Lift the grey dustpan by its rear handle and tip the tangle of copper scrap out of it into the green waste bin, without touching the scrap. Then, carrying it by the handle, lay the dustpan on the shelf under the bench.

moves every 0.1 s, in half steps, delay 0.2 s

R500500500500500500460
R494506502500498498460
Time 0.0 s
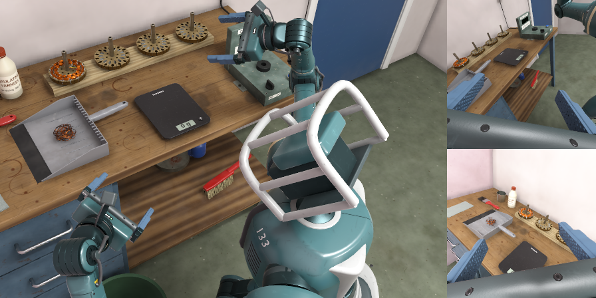C547 R508681516413534535521462590110e575725534 L464711414526536590581543460110e474751325

R484518505498496498460
R467536510494492494460
R447556518491486491466
R433574523489480489500
R423586523489478487500
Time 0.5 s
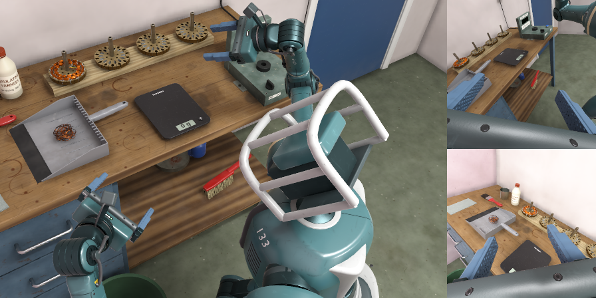C547 R502687518413538530516464592072e573729534 L464711414526536590581543460110e474751325

R419592524487476485500
R419594522487476485500
R419594522487476485500
R419592520487476485500
R417590518487474485500
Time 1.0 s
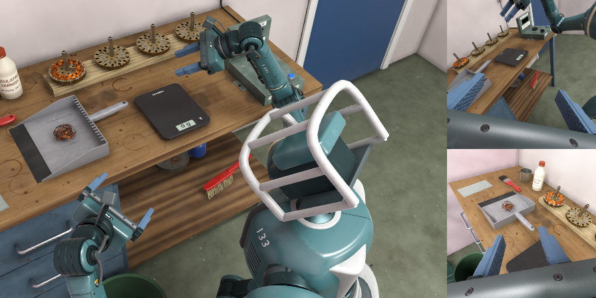C547 R481711524415552505491475596052e566746531 L464711414526536590581543460110e474751325

R415588518489474485500
R413584520491476485500e446496498
R411580522491476485500e417506488
R407576520493476484500e398506479
R407570518495478484500e390498471
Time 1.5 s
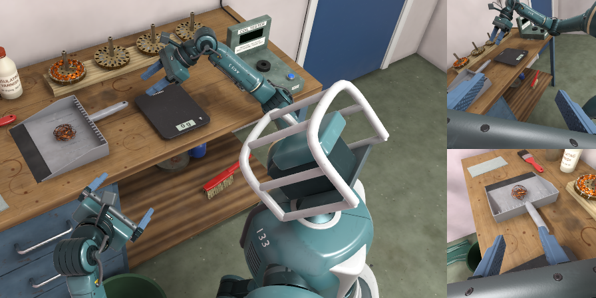C547 R458735530426564480465489593052e559748530 L464711414526536590581543460110e474751325

R415560514495480488500
R427548511495482490500
R446534508498488494500
R466520504500494496500
R484508505
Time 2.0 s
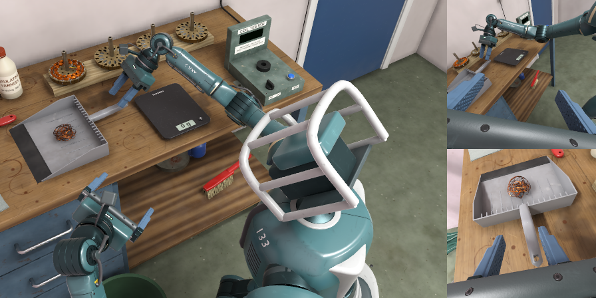C547 R436752533440570462446500584052e531746523 L464711414526536590581543460110e474751325

hold
R500498502500500500500
hold
hold
R498504498
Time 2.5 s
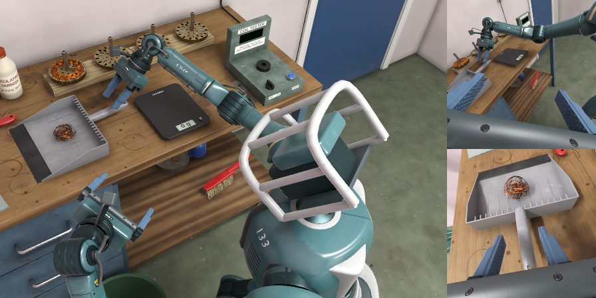C547 R433754534441571461445500583052e525743520 L464711414526536590581543460110e474751325

R494510496
R487520493
R481530489500498500500
R475538486
R475540484
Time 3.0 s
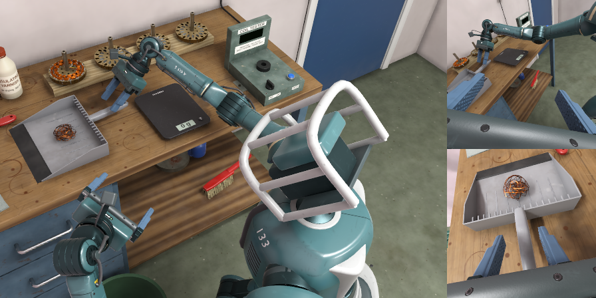C547 R431757533441571461445500583052e525744519 L464711414526536590581543460110e474751325

R477536486
R481530487
R485520489502500502500
R489514493502500502460
R494506496500500500460
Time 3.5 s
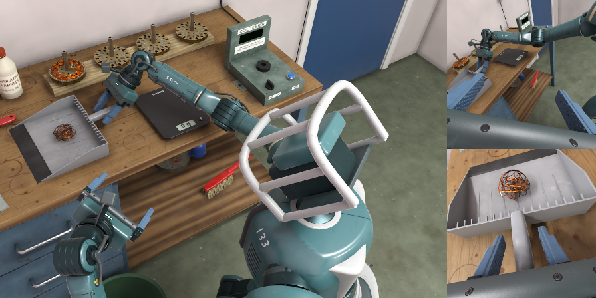C547 R425766529442571460444500583052e521746516 L464711414526536590581543460110e474751325

R498502500500500500460
R500500500500500500460
hold
hold
hold
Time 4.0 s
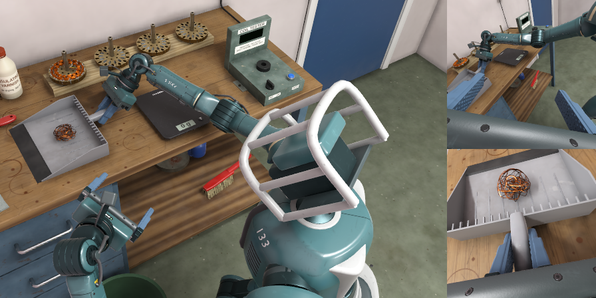C547 R423768528441571461444500583022e520747515 L464711414526536590581543460110e474751325

R502494502
R504484502498500502500
R506468504496500506500
R509452507495500510500
R511452507493500509500
R508462505495500508500
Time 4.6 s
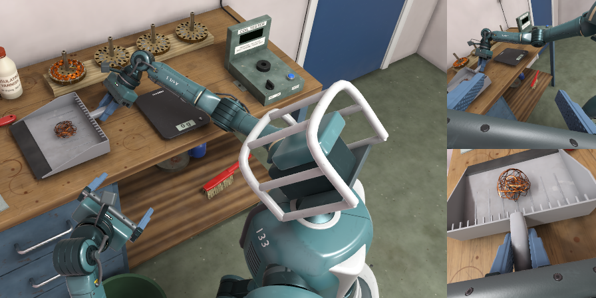C547 R425764529440569460444499583022e521746516 L464711414526536590581543460110e474751325

R504478504496500506500
hold
hold
hold
hold
R507496487498498502500
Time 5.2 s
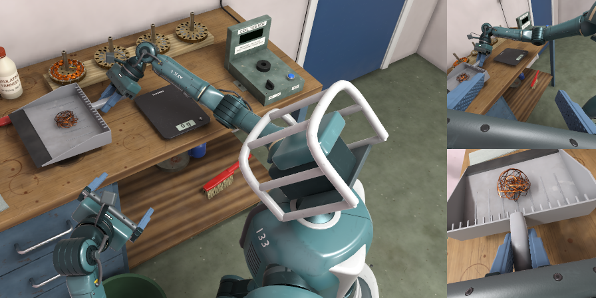C547 R426757530438566458444500583022e523745518 L464711414526536590581543460110e474751325

R518492471496494504500
R535488450496488504500e528534506
R549486431496482502500
R562486410498478502500
R573486397498476502500
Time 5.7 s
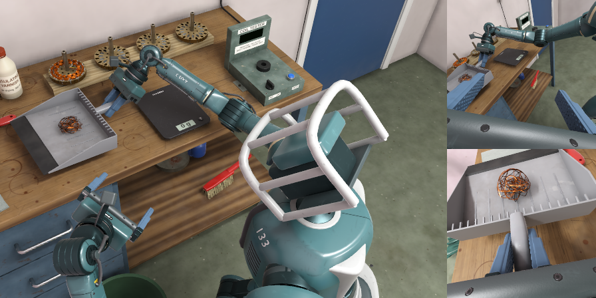C547 R431756522440565454439500579022e527749519 L464711414526536590581543459110e474751325

R583490392496478502500
R585494394496480502500
R585498396498480502500e552530502
R585502398498482500500
R585512400496484500500
